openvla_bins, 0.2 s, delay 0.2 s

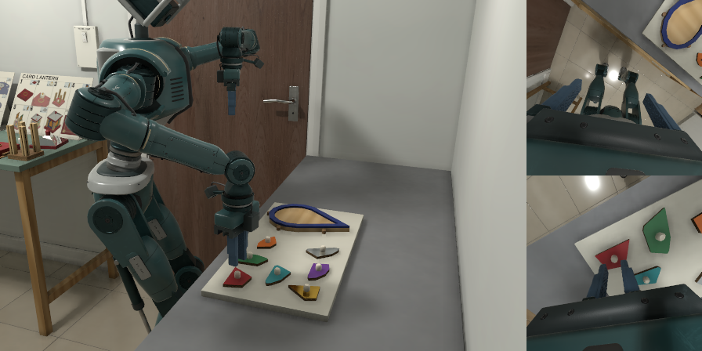R -57 181 1098, -2 95 33, 50 -27 82, 24. L -97 -212 1541, -1 94 33, 4 33 -94, 110. Base. Camera 607, 2 -94 -33

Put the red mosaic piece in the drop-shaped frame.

128 139 131 128 128 128 56 128 128 128 128 128 128 255 128 128 128
